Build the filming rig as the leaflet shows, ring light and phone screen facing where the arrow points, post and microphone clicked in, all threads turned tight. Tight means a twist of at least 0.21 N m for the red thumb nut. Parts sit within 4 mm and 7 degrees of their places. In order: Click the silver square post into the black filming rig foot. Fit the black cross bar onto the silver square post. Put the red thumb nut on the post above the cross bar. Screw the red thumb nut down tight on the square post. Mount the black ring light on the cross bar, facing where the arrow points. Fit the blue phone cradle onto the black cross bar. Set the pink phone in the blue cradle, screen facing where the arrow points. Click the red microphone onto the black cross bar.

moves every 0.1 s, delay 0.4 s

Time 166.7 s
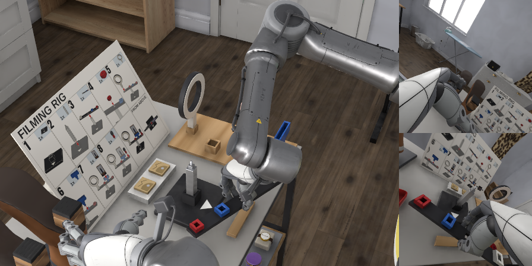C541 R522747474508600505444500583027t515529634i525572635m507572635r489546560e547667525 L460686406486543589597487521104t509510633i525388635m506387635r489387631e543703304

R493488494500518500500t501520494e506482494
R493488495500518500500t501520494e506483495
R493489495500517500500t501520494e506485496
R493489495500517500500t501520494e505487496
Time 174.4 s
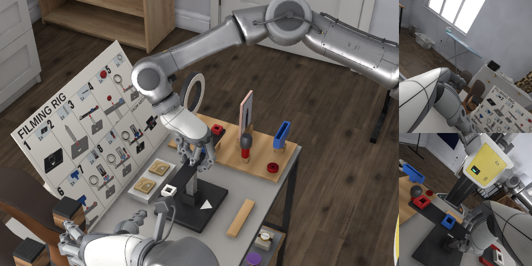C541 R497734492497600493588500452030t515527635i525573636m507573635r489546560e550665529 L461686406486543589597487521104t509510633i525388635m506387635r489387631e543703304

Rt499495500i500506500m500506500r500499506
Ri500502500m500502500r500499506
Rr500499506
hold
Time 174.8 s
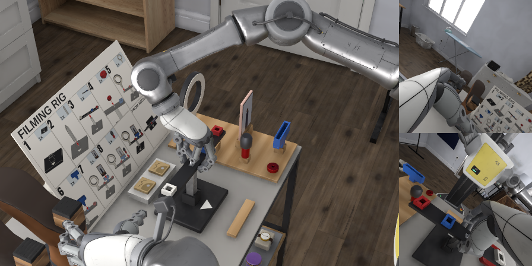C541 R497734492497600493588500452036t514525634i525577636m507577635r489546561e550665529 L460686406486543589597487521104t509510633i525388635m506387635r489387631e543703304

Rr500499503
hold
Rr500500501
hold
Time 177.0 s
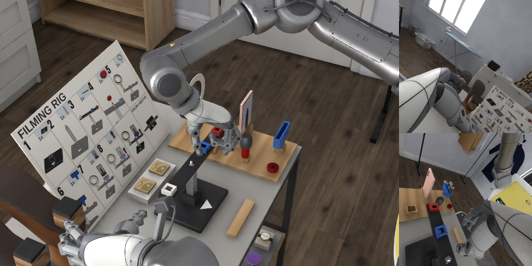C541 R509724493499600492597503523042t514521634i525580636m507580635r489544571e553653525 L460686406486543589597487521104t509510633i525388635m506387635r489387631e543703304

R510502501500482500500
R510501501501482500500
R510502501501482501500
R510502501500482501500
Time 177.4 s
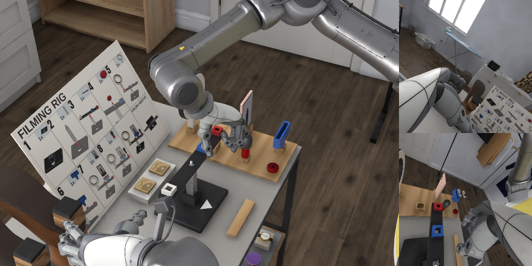C541 R514725493500600492587504549042t514521634i525580636m507580635r489544571e555648525 L460686406486543589597487521104t509510633i525388635m506387635r489387631e543703304

R510502501500483500500
R510502502500482501500e513490514
R509503502501482501500
R509502501501482500500
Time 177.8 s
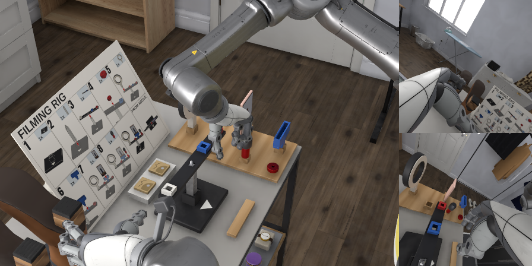C541 R518726494501600492570505572042t514521634i525580636m507580635r489544571e558645526 L460686406486543589597487521104t509510633i525388635m506387635r489387631e543703304

R509502502500482500500
R509503503500482501500
R509503502500482501500
R509503502501483501500
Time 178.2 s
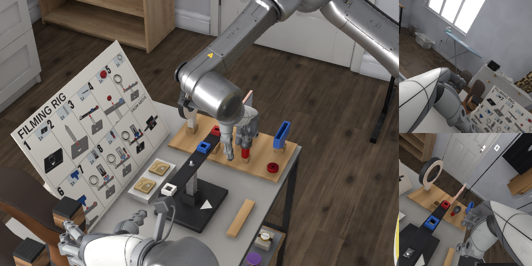C541 R523727496502600493547505588042t514521634i525580636m507580635r489544571e561641528 L461686406486543589597487521104t509510633i525388635m506387635r489387631e543703304

R509503502501483501500
R509503503500482500500
R508504503500482500500e517494521
R508504503500482501500
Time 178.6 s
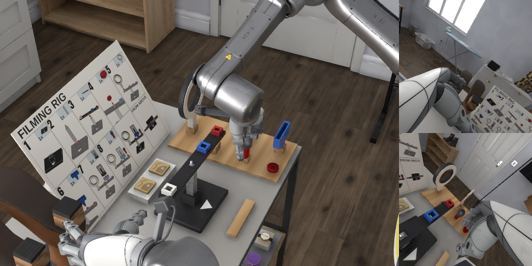C541 R526728497502600494521506598042t514521634i525580636m507580635r489544571e564639531 L460686406486543589597487521104t509510633i525388635m506387635r489387631e543703304

R508503503500482501500
R509503503500482501500
R508504504501482501500
R508504504501482501500
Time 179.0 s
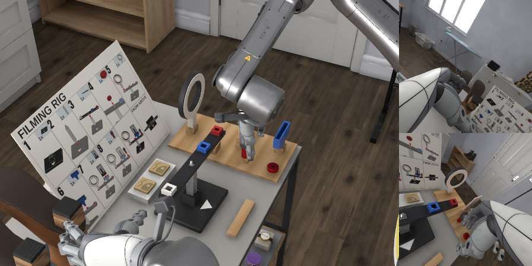C541 R530729499503600494493506600042t514521634i525580636m507580635r489544571e568636535 L460686406486543589597487521104t509510633i525388635m506387635r489387631e543703304

R508504503500483500500
R508504504500483500500
R508505504500482501500
R508505504500482501500e524501528
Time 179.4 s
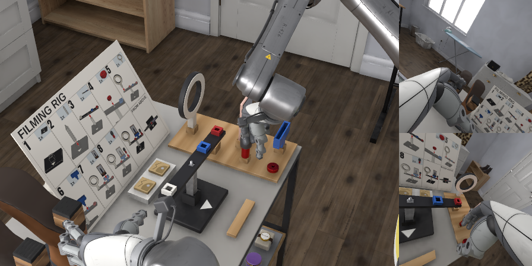C541 R534731501503600496466505594042t514521634i525580636m507580635r489544571e573635540 L460686406486543589597487521104t509510633i525388635m506387635r489387631e543703304

R507504505500482501500
R507504505500482501500
R507505505500483501500
R507505505500482501500
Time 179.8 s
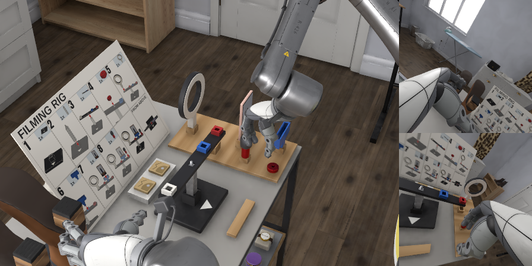C541 R537733504504600496441505581042t514521634i525580636m507580635r489544571e578635547 L460686406486543589597487521104t509510633i525388635m506387635r489387631e543703304

R507506505500482501500
R508506505500483501500
R507506505500482501500
R507506505500482501500e537511530
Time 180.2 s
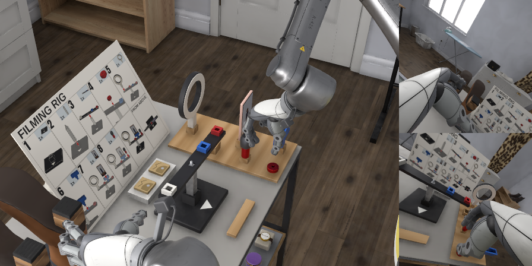C541 R540735507503600497421504561042t514521634i525580636m507580635r489544571e586637556 L460686406486543589597487521104t509510633i525388635m506387635r489387631e543703304

R507507506500482501500e539512529
R506507506500482501500
R506508506500482501500
R506508506500483501500
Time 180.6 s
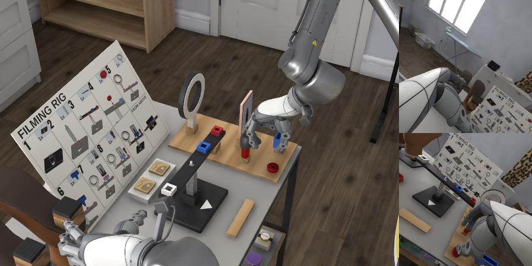C541 R543737510502600498407503537042t514521634i525580636m507580635r489544571e595640564 L460686406486543589597487521104t509510633i525388635m506387635r489387631e543703304

R506509506500483501500
R505510505500483500500
R504510504500484500500
R503510503500486501500
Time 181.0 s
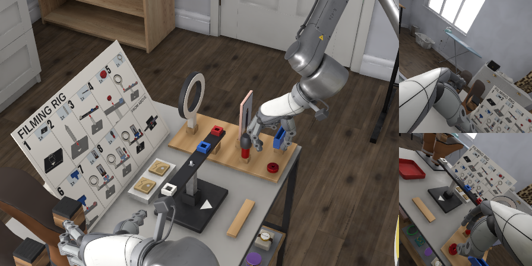C541 R546740513501600499401501510042t514521634i525580636m507580635r489544571e605644572 L460686406486543589597487521104t509510633i525388635m506387635r489387631e543703304

R503510502499487501500
R502509501499489500500
R501508500500491500500e518506507
R501508499500493500500
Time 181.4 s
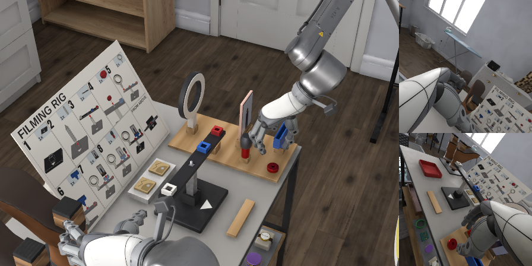C541 R548745516500600500401500486042t514521634i525580636m507580635r489544571e613649577 L460686406486543589597487521104t509510633i525388635m506387635r489387631e543703304

R501506497500495500500
R501504497500497500500
hold
hold
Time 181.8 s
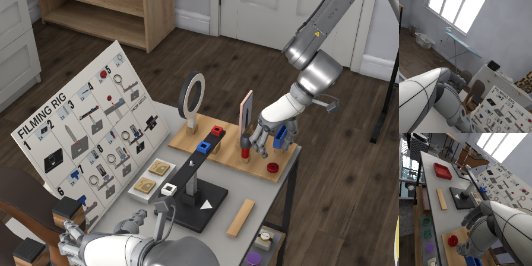C541 R548748517500600499404500471042t514521634i525580636m507580635r489544571e616650579 L460686406486543589597487522104t509510633i525388635m506387635r489387631e543703304

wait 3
R501502497
hold
hold
R501508496
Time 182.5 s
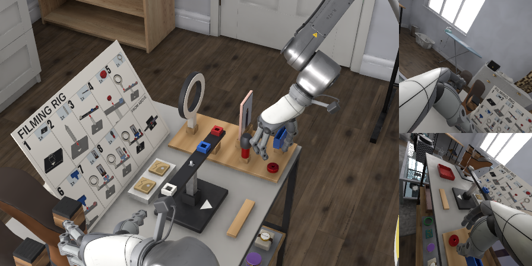C541 R548748517500600499405500469042t514521634i525580636m507580635r489544571e616651579 L460686406486543589597487522104t509510633i525388635m506387635r489387631e543703304

R501515496
R500519497501500500500
R500520498
R501518498
R501515497t500502500i500497500m500498500
R501512497t501505500i500494500m500495500
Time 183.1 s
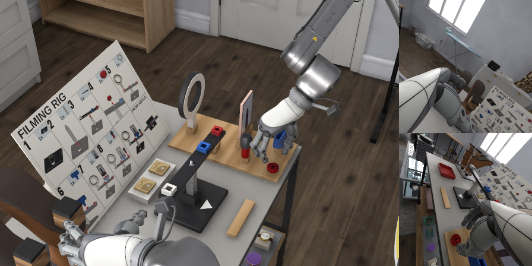C541 R548752516500600499405500469042t514521634i525580636m507580635r489544571e612654579 L460686406486543589597487522104t509510633i525388635m506387635r489387631e543703304

R501509498t501505500i500494500
R501505498t501505500i500494500m500495500
Rt501505500i500494500m500495500
Rt501505500i500494500m500495500
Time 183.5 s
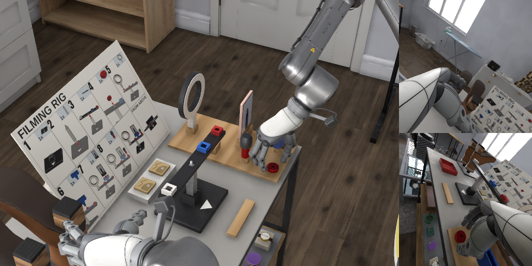C541 R548759516500600500405500469040t514522634i525578636m507579635r489544571e609659581 L460686406486543589597487522104t509510633i525388635m506387635r489387631e543703304

Rt501505500i500493500m500495500
Rt500500499i500498500m500495500
Rt500502499i500497499m500499500
Rt501511498i499494498m499497499r500500499
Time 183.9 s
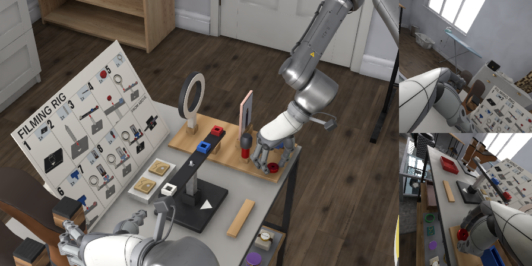C541 R548761516500600500405500469027t515529634i526570636m507572635r489544571e609659581 L460686406486543589597487521104t509510633i525388635m506387635r489387631e543703304

Rt502519495i499491497m499495497r500500497
Rt502523493i498489496m499492496
Rt502521493r500500497
R500500498t502521494i498487496m500491497r500500497
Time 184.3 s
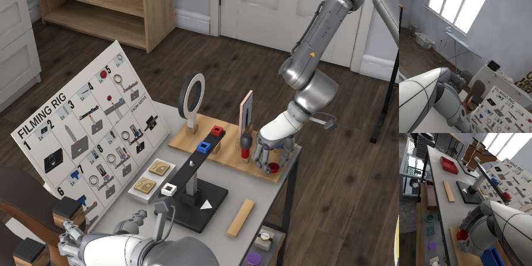C541 R548761516500600500405500469024t515528634i526568636m507569636r489544571e609659581 L460686406486543589597487522104t509510633i525388635m506387635r489387631e543703304

R500493497t502520494r500500497
R499485495t502520494r500500497
R496478490501499500500t502521494r500501497e512483496
R492474484t502521494i497488496r500501497e507480493
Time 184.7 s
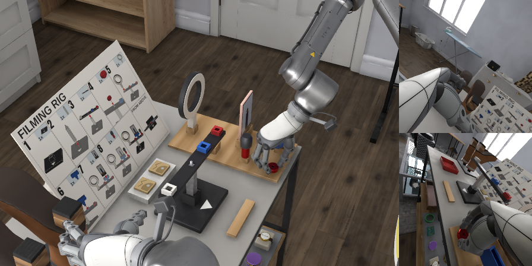C541 R548761516500600500405500469021t515531634i526568636m506569635r489544568e609659581 L460686406486543589597487521104t509510633i525388635m506387635r489387631e543703304

R485471477500498499500t502521494r500501497
R479470472500497499500t502521494
R474469471500497500500t502521494r500501498
R471470471t502521494
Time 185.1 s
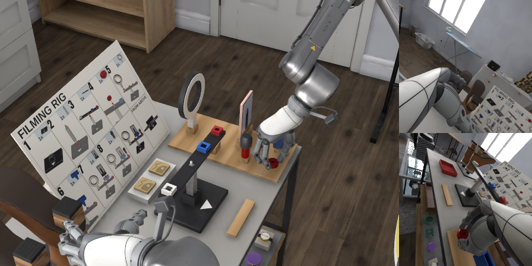C541 R547753514500600501405500468021t515531634i527567636m507569635r489544564e608652577 L461686406486543589597488522104t509510633i525388635m506387635r489387631e543703304

R467472473500498500500t502521494r500502499
R464474475500497500500t502521494e489494490
R461475478499497501500t502521494e489499493
R460477481499497501500t501521494e488505497
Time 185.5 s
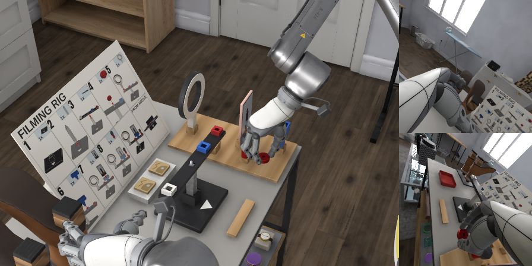C541 R537739503501600501406501465021t515531634i526567636m507569635r489545561e599642568 L460686406486543589597487522104t509510633i525388635m506387635r489387631e543703304

R460481485t501521494
R461485489499498501500t501521493
R464491493t501521493
R468497497500499501500t501521493
